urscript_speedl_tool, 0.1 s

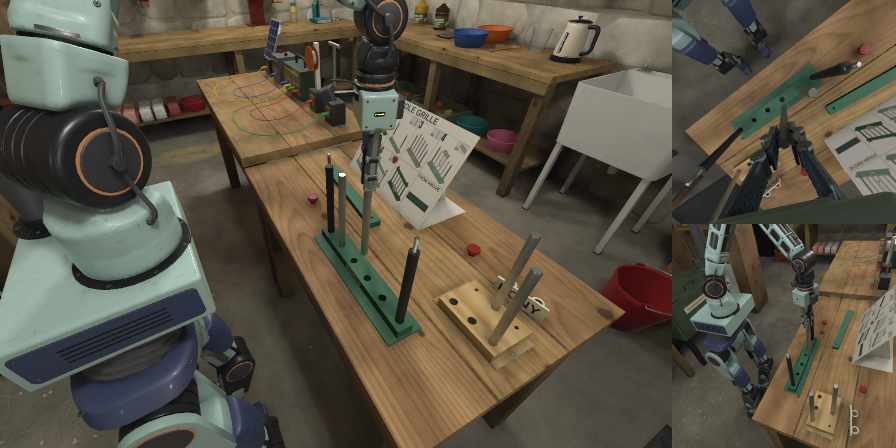R 63 345 546, 0 100 0, -12 0 99, 17. Base. Camera 621, -1 65 76, 100 1 0

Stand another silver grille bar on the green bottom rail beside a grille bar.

speedl(in_tool([0.058, 0.001, 0.026, 0.00, 0.00, 0.00]), a=5)
rq_move(255)
set_base([0.000, 0.000, 0.00])
